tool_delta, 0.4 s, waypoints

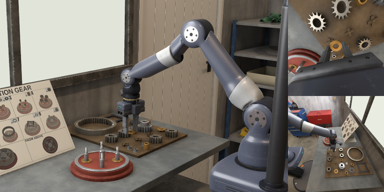R -41 596 1763, 0 100 0, 75 0 66, 39. Base. Camera 673, 1 25 97, 100 -2 0

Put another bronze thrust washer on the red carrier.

R458363465500500549461
